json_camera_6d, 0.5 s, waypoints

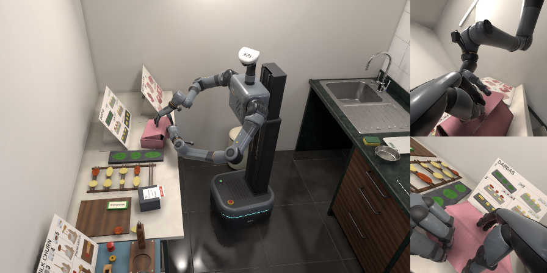R -277 -84 2303, -3 82 57, -99 6 -13, 87, tips 17 -6 124, 28 97 125, 6 98 124, -17 99 121. L -223 -39 2274, -34 -1 94, 22 97 9, 0, tips 16 -40 123, 24 -51 125, 6 -50 124, -13 -51 121. Base. Camera 1475, 3 -79 -61
{"right": {"position": [-0.277, -0.084, 2.303], "rotation": [0.134, 0.563, -0.815, -0.991, 0.055, -0.125], "gripper": 0.087, "thumb": [0.017, -0.006, 0.124], "index": [0.028, 0.097, 0.125], "middle": [0.006, 0.098, 0.124], "ring": [-0.017, 0.099, 0.121]}, "left": {"position": [-0.223, -0.039, 2.274], "rotation": [0.915, -0.233, 0.331, 0.216, 0.973, 0.086], "gripper": 0.000, "thumb": [0.016, -0.040, 0.123], "index": [0.024, -0.051, 0.125], "middle": [0.006, -0.050, 0.124], "ring": [-0.013, -0.051, 0.121]}, "base": [0.000, 0.000, 0.000]}

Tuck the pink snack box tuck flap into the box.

{"right": {"position": [-0.296, -0.113, 2.294], "rotation": [0.289, 0.403, -0.868, -0.938, 0.302, -0.172], "gripper": 0.086, "thumb": [0.017, -0.005, 0.124], "index": [0.028, 0.097, 0.126], "middle": [0.006, 0.099, 0.124], "ring": [-0.017, 0.098, 0.121]}, "left": {"position": [-0.211, -0.087, 2.268], "rotation": [0.916, -0.232, 0.329, 0.215, 0.973, 0.086], "gripper": 0.000, "thumb": [0.018, -0.043, 0.122], "index": [0.024, -0.049, 0.124], "middle": [0.006, -0.049, 0.123], "ring": [-0.013, -0.052, 0.121]}, "base": [0.000, 0.000, 0.000]}
